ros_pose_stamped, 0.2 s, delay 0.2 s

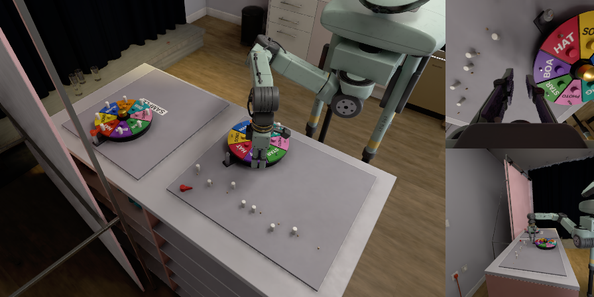R 637 -127 105, -1 0 -100, -87 -49 1, 24. Base. Camera 1236 188 855, -55 -42 -72, -60 80 -1
pose: {position: {x: 0.6374, y: -0.1267, z: 0.1054}, orientation: {x: 0.864, y: -0.504, z: -0.004, w: 0.001}}
gripper: {position: 0.0241}
base: {forward: 0.0000, left: 0.0000, turn_left: 0.000}

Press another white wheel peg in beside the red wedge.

pose: {position: {x: 0.7298, y: -0.1073, z: 0.0899}, orientation: {x: 0.773, y: -0.634, z: 0.001, w: 0.000}}
base: {forward: 0.0000, left: -0.0002, turn_left: 0.000}
